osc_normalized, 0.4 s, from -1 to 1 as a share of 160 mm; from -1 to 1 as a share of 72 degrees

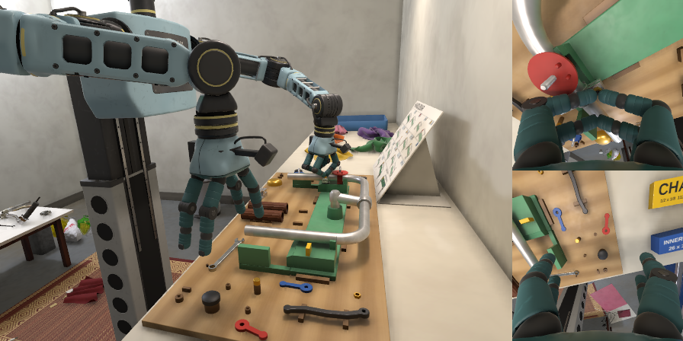R 397 -376 165, -1 0 -100, -26 -96 0, 112, tips 19 -66 131, 19 66 131, -19 66 131, -19 -66 131. L 472 180 72, -10 6 -99, -54 -84 0, 0, tips 19 8 109, 19 -8 109, -19 -6 107, -19 6 107. Base. Camera 584 -776 364, -31 91 -26, 95 30 -6

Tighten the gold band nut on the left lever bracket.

[0.000, 0.000, 0.000, 0.000, 0.000, 0.000, -1.00, 0.000, 0.000, 0.000, 0.000, 0.000, 0.000, 0.000, 0.000, 0.000, 0.000, 0.000, 0.000, -0.012, -0.028, 0.000, 0.001, 0.000, 0.205, 0.94, 0.000, 0.052, 0.026, 0.000, -0.067, 0.038, 0.000, -0.049, 0.025, 0.000, 0.049, 0.025, 0.000, 0.000, 0.000]
